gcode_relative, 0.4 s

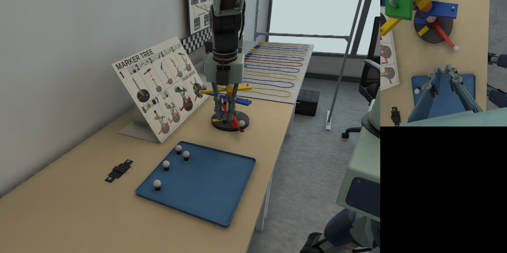R 444 -78 124, 7 -15 -99, -92 -39 -1, 19. Base. Camera 97 516 491, 54 -66 -51, -79 -61 -5

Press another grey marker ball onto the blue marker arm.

G91 G1 X-3.2 Y-90.8 Z41.5 A0.1 B0.1 C5.9 S11.3
